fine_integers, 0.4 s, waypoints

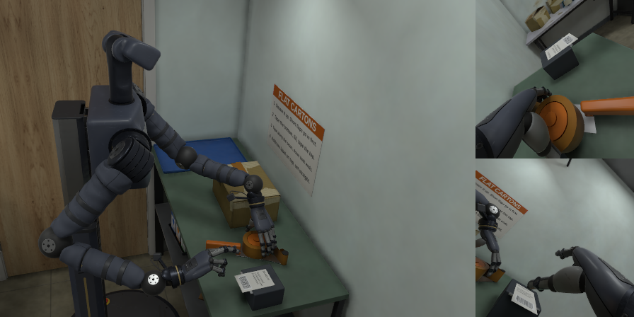R 334 -353 170, 86 12 -50, 50 7 87, 83, tips 51 17 124, 24 113 121, 6 116 123, -11 44 88, -29 45 88. L 515 -115 41, -4 1 -100, -23 97 2, 96, tips 15 24 116, 21 -118 117, 4 -118 118, -13 -119 114, -28 -114 95. Base. Camera 71 -1350 1153, 23 83 -50, 97 -22 8
33423,-35283,17007,14922,17091,9892,8262,5062,1713,12438,2441,11319,12119,638,11630,12339,-1086,4384,8811,-2946,4491,8785,51501,-11537,4071,3607,-30819,-200,9600,1505,2409,11604,2126,-11787,11716,359,-11797,11843,-1251,-11873,11446,-2795,-11401,9510,0,0,0

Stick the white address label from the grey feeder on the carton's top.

33413,-35282,17004,14918,17089,9894,9600,1485,-364,12466,2396,10148,12565,627,10121,12499,-972,4003,6609,-2144,3909,5986,51547,-11460,4561,3608,-30820,-200,9600,1503,2456,11600,2133,-11781,11721,366,-11817,11837,-1240,-11916,11472,-2854,-11505,9452,0,1,-1
